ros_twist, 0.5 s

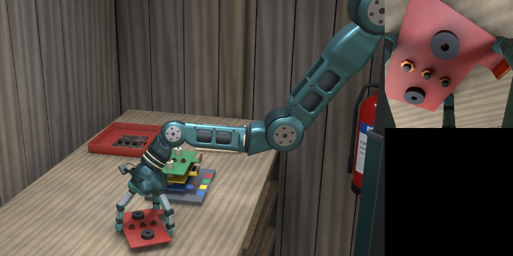R 527 -256 869, 0 0 -100, -99 16 0, 126, tips 0 -78 152, 59 34 153, -58 33 154. Base. Camera 1003 844 1555, -45 -82 -34, -88 48 0

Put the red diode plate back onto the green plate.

twist: {linear: {x: -0.001, y: 0.000, z: 0.105}, angular: {x: 0.00, y: 0.00, z: 0.00}}
gripper: {position: 0.111}
thumb: {thumb_x: 0.000, thumb_y: 0.000, thumb_z: 0.000}
index: {index_x: 0.000, index_y: 0.000, index_z: 0.000}
middle: {middle_x: 0.000, middle_y: 0.000, middle_z: 0.000}
cmd_vel: {linear: {x: 0.000, y: 0.000}, angular: {z: 0.000}}
